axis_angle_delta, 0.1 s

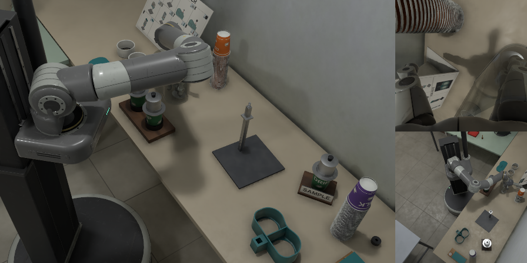R 346 598 84, 22 45 -86, -37 -78 -50, 152, tips 0 -108 167, 30 110 169, 0 95 176, -30 108 169. Base. Camera 530 -823 1217, -6 69 -73, 99 15 6

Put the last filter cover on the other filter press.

position: -0.2 -0.2 0.8; rotation: -0.98 0.18 -0.04 0.1; thumb: 0.0 0.0 0.1; index: 0.0 -0.9 0.5; middle: 0.0 1.1 -0.6; ring: 0.0 0.0 0.0
